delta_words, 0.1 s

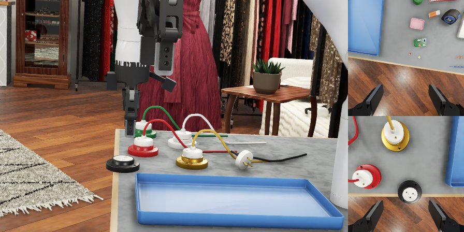R -79 289 1222, 1 100 0, 9 0 -100, 85. L -18 81 715, 0 100 0, 25 0 -97, 85. Camera 380, 1 21 98, 100 -7 0

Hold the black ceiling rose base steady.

R left 7 down 16 near 8 tipaway 0
